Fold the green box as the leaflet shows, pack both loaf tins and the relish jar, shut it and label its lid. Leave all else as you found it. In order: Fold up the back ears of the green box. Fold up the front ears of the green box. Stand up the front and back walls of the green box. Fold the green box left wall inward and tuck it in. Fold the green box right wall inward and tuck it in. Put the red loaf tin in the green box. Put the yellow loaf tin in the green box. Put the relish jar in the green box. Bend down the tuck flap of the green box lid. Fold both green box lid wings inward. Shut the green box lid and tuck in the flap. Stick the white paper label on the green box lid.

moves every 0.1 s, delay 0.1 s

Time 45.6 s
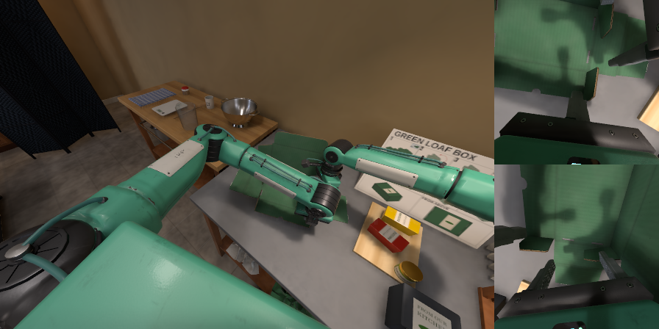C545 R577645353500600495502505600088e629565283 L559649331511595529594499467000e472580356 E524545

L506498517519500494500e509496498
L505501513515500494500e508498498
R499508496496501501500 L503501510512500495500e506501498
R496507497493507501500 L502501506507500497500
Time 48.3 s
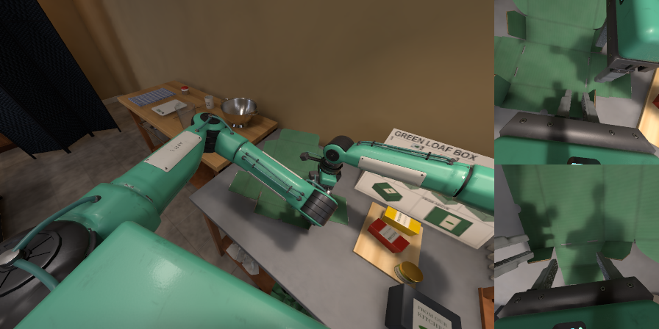C545 R574637352500600500526500597077e630560282 L555637339519583552594500466027e469571358 E524545

R515493532500488500508 L482500542481500507536
R518500534500487500500 L483504541481500507500
R518501533500486500500e481505517 L483507539481500507524
R515507526500489500500e483507514 L485521531484500505500
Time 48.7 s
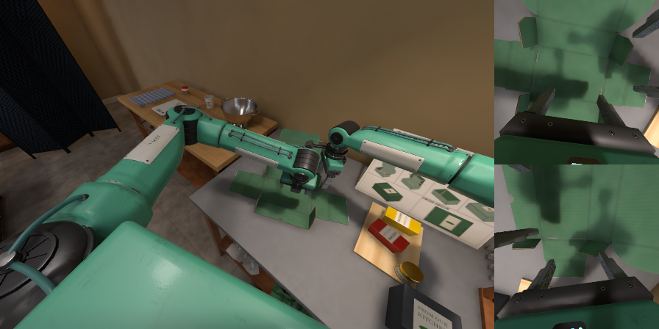C545 R580632364500600500510500600086e626560285 L547635355510596528594500467084e453567361 E524545

R510513519501492500500e486510510 L489536524488500504500e497519498
R505519509 L494549513
R502520503501499500503 L498550504499500501500
R500523498 L499544497
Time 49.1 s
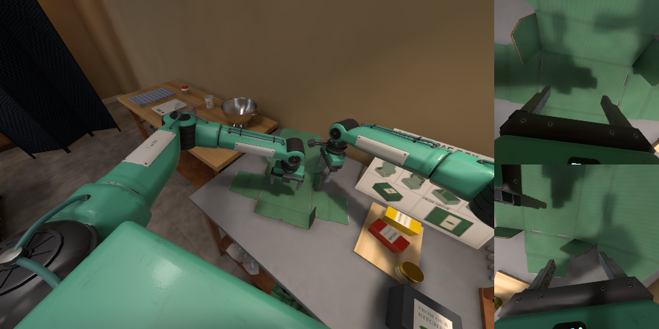C545 R585637373499600500498500600086e622563289 L543649366504599510594500467100e450574360 E524545

R499519498 L500531498
R498513493499500499500 L500516498
R496506488498500499500 L500511499
R496501486498500500500
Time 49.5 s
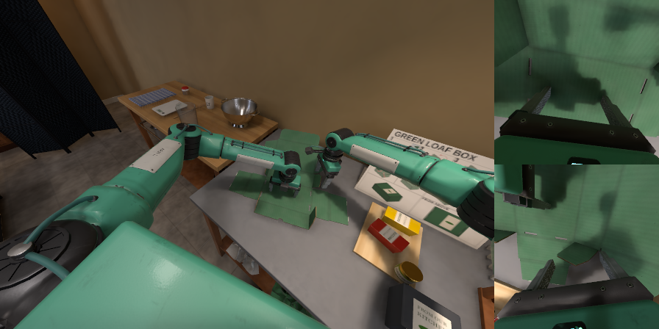C545 R585646373500600499498501600089e621568290 L543661367503599510594500467100e452581359 E524545

R495497484498500500500
R495494483497500500500e505493497
R495493482497500500500
R494494483497500500500
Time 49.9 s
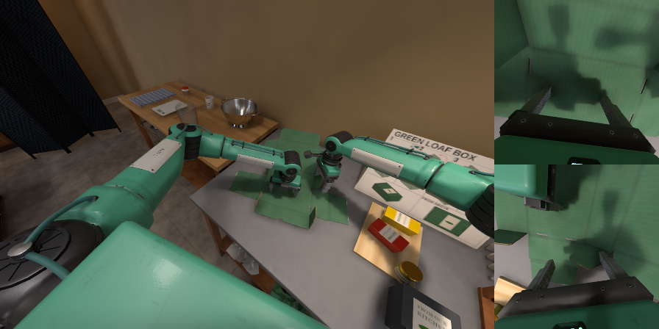C545 R583645366500600496498504600089e624566289 L543661367503599510594500467100e452581359 E524545

R494497482
R495499482497500500500
R495501482
R495503484498500501500
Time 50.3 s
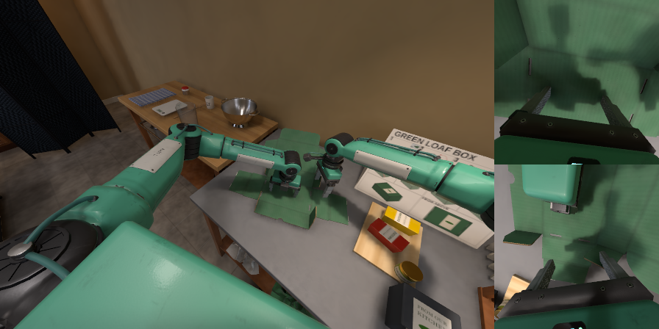C545 R580643359501600493498507600089e627565286 L543660367503599510594500467100e452581359 E524545

R496505486
R498507492
R499509497
hold
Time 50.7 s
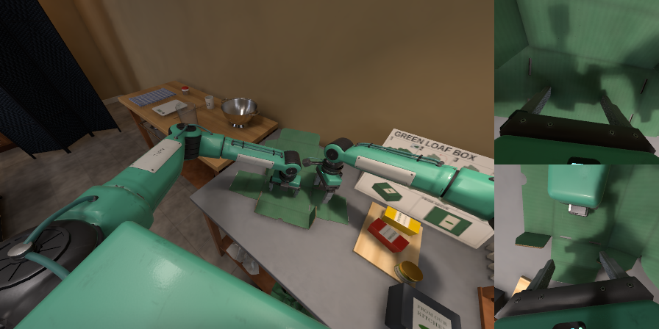C545 R578645353500600491498509600089e629566284 L543660367503599510594500467100e452581360 E524545

R500502500
hold
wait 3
R501500501
hold
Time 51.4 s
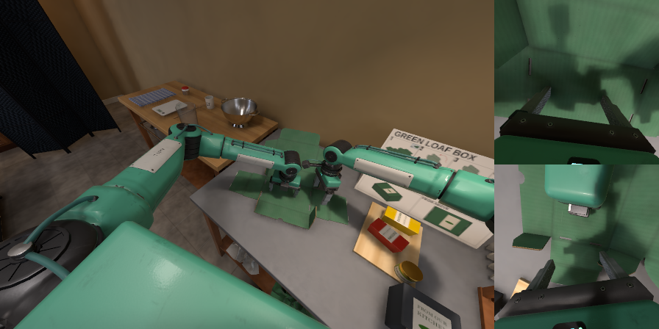C545 R578647353500600491498509600089e629567284 L543660367503599510594500467100e452581359 E524545

hold
hold
R500474502500502499500e501484500
R501452507501506499500e501473501 Le503503499
R504458527504516499500e493478507
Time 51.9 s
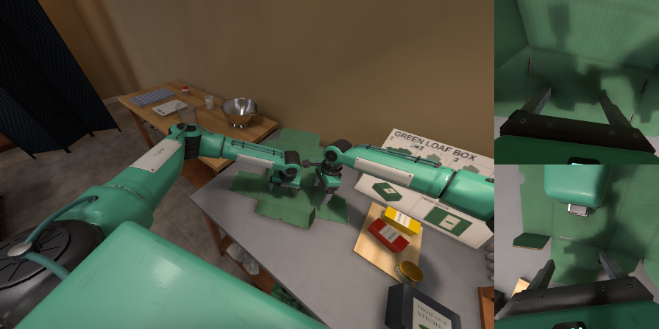C545 R578644353500600491499509600089e629565284 L543660367503599510594500467100e452581359 E524545

R507485544505526500500
R507508546505526500500
R506521535504520499500
R504530519503511499500
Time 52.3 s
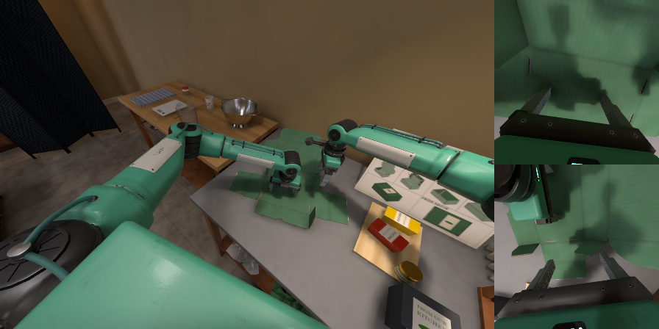C545 R581634368499600497528503596089e624561289 L543661367503599510594500467100e452580360 E524545

R502532505
R499522495500500500500
R497509490499500501500e502502498
R496500487498500501500
